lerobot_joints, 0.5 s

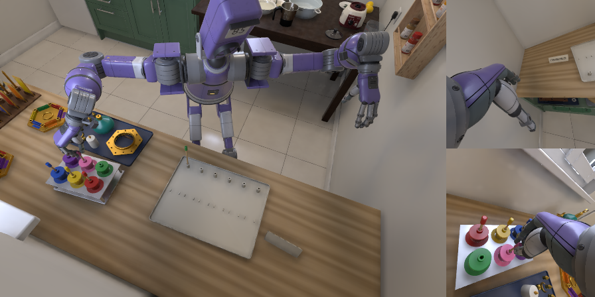R joints 137 111 -90 122 57 -91 69, 343 -555 174, 0 0 -100, 46 -89 0, 4, tips 15 35 125, 24 56 126, 7 52 126, -10 40 63. L joints 129 89 -49 105 92 -99 16, 413 440 354, 0 0 -100, -100 0 0, 96, tips 15 12 123, 21 -106 124, 4 -106 125, -13 -107 122. Torso joints 316. Base. Camera 904 -128 944, -55 13 -83, 15 99 5
{"right_j1.pos": 137.0, "right_j2.pos": 111.2, "right_j3.pos": -89.7, "right_j4.pos": 121.9, "right_j5.pos": 57.5, "right_j6.pos": -91.2, "right_j7.pos": 69.3, "right_grip.pos": 4, "right_thumb_x.pos": 15.3, "right_thumb_y.pos": 35.5, "right_thumb_z.pos": 124.9, "right_index_x.pos": 23.8, "right_index_y.pos": 56.4, "right_index_z.pos": 125.8, "right_middle_x.pos": 6.5, "right_middle_y.pos": 52.0, "right_middle_z.pos": 125.7, "right_ring_x.pos": -9.8, "right_ring_y.pos": 40.3, "right_ring_z.pos": 62.9, "left_j1.pos": 128.6, "left_j2.pos": 89.1, "left_j3.pos": -48.8, "left_j4.pos": 104.8, "left_j5.pos": 91.9, "left_j6.pos": -98.8, "left_j7.pos": 15.7, "left_grip.pos": 100, "left_thumb_x.pos": 15.0, "left_thumb_y.pos": 12.0, "left_thumb_z.pos": 123.1, "left_index_x.pos": 21.1, "left_index_y.pos": -105.7, "left_index_z.pos": 124.2, "left_middle_x.pos": 4.0, "left_middle_y.pos": -106.2, "left_middle_z.pos": 125.3, "left_ring_x.pos": -12.5, "left_ring_y.pos": -106.9, "left_ring_z.pos": 121.5, "t1.pos": 315.8, "forward.pos": 0.0, "left.pos": 0.0, "turn_left.pos": 0.0}

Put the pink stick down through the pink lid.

{"right_j1.pos": 137.0, "right_j2.pos": 111.2, "right_j3.pos": -89.7, "right_j4.pos": 121.9, "right_j5.pos": 57.5, "right_j6.pos": -91.2, "right_j7.pos": 69.3, "right_grip.pos": 11, "right_thumb_x.pos": 15.3, "right_thumb_y.pos": 31.2, "right_thumb_z.pos": 125.1, "right_index_x.pos": 24.0, "right_index_y.pos": 60.5, "right_index_z.pos": 126.0, "right_middle_x.pos": 6.5, "right_middle_y.pos": 55.2, "right_middle_z.pos": 125.9, "right_ring_x.pos": -9.8, "right_ring_y.pos": 40.3, "right_ring_z.pos": 63.9, "left_j1.pos": 128.6, "left_j2.pos": 89.1, "left_j3.pos": -48.8, "left_j4.pos": 104.8, "left_j5.pos": 91.9, "left_j6.pos": -98.8, "left_j7.pos": 15.7, "left_grip.pos": 100, "left_thumb_x.pos": 15.0, "left_thumb_y.pos": 12.0, "left_thumb_z.pos": 123.1, "left_index_x.pos": 21.1, "left_index_y.pos": -105.7, "left_index_z.pos": 124.2, "left_middle_x.pos": 4.0, "left_middle_y.pos": -106.2, "left_middle_z.pos": 125.3, "left_ring_x.pos": -12.5, "left_ring_y.pos": -106.9, "left_ring_z.pos": 121.5, "t1.pos": 315.8, "forward.pos": 0.1, "left.pos": 0.1, "turn_left.pos": 0.0}
